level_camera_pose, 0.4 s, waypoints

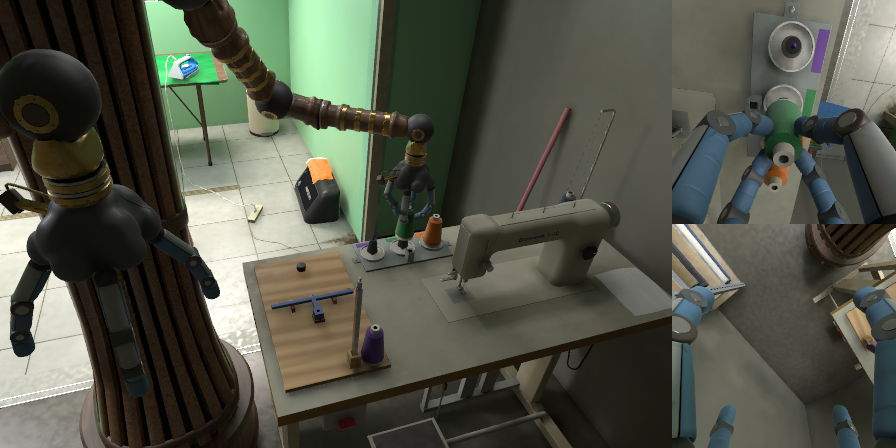R -253 457 418, 0 100 0, 90 0 45, 195, tips 0 -110 179, 109 0 179, 0 109 179, -109 0 179. L 246 860 1225, 0 100 0, -94 0 34, 40, tips 0 30 179, 30 -1 179, 0 -30 179, -29 0 179. Base. Camera 1010, 2 60 80, 100 -3 0
R437614355500600500590500545195t500500500i500500500m500500500r500500500 L561715556500600500406500534040t500500500i500500500m500500500r500500500 B500500500

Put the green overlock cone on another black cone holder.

L561727556500600500406500534025t500486494i478500489m500520490r522502489
